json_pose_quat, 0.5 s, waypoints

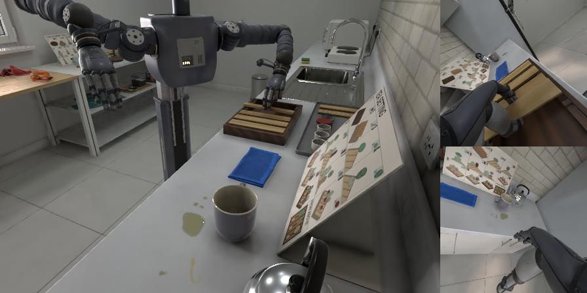R 388 -411 1125, 0 0 -100, 100 0 0, 96, tips 15 -12 123, 21 106 124, 4 106 125, -13 107 122, -28 104 102. L 370 220 966, 8 -15 -99, -50 85 -17, 37, tips 15 -21 124, 24 -73 125, 6 -73 125, -10 -43 56, -22 -42 51. Base. Camera 1137 -576 1364, -71 51 -48, 58 82 0
{"right": {"position": [0.388, -0.411, 1.125], "rotation": [0.000, -0.707, -0.707, 0.000], "gripper": 0.096, "thumb": [0.015, -0.012, 0.123], "index": [0.021, 0.106, 0.124], "middle": [0.004, 0.106, 0.125], "ring": [-0.013, 0.107, 0.122], "little": [-0.028, 0.104, 0.102]}, "left": {"position": [0.370, 0.220, 0.966], "rotation": [0.019, -0.262, 0.961, -0.084], "gripper": 0.037, "thumb": [0.015, -0.021, 0.124], "index": [0.024, -0.073, 0.125], "middle": [0.006, -0.073, 0.125], "ring": [-0.010, -0.043, 0.056], "little": [-0.022, -0.042, 0.051]}, "base": [0.000, 0.000, 0.000]}

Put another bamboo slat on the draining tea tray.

{"right": {"position": [0.388, -0.412, 1.125]}, "left": {"position": [0.370, 0.221, 0.954], "rotation": [0.034, -0.260, 0.961, -0.082], "gripper": 0.022, "thumb": [0.017, -0.042, 0.119], "index": [0.023, -0.062, 0.123], "middle": [0.005, -0.064, 0.122]}, "base": [0.000, 0.000, -0.001]}
